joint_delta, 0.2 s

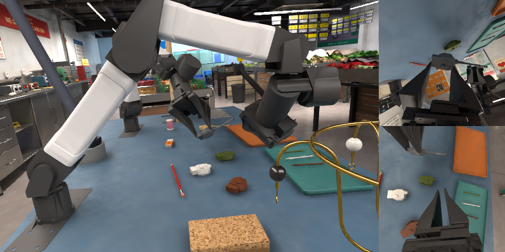R joints 4 44 63 74 47 61, 479 -126 109, -7 68 -73, 86 41 31, 13. L joints 43 7 121 6 68 -61, 368 -20 72, 24 -72 -65, 85 -17 50, 46. Camera 360 -707 274, -4 96 -26, 100 2 -8

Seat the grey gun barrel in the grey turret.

R525510465473568441500 L500502441623534570498
